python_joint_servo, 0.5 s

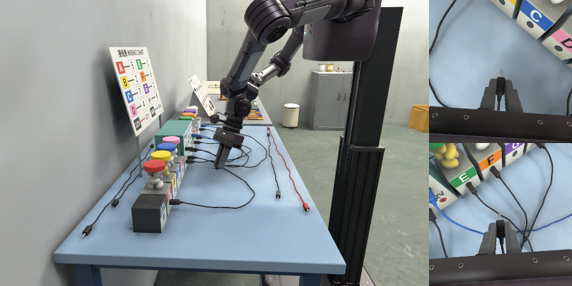R joints 22 39 -65 106 -21 -83 -63, 437 -160 108, 46 -29 -84, -53 -85 1, 13. L joints 77 33 -125 96 -53 -38 8, 451 214 76, 31 23 -92, 58 -81 0, 13. Torso joints 916. Base. Camera 407 1150 462, 6 -95 -31, -100 -6 0
right.servo_j([0.380, 0.685, -1.130, 1.851, -0.372, -1.440, -1.095])
right.gripper.move(0.013)
left.servo_j([1.347, 0.574, -2.175, 1.678, -0.924, -0.657, 0.147])
left.gripper.move(0.013)
torso.move(0.916)
base.move(0.000, 0.000, 0.000)

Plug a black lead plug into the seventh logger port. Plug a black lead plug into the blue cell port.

right.servo_j([0.579, 0.470, -1.261, 1.655, -0.444, -1.299, -1.256])
right.gripper.move(0.000)
left.servo_j([1.383, 0.720, -2.171, 1.642, -0.666, -0.552, -0.496])
left.gripper.move(0.000)
torso.move(0.915)
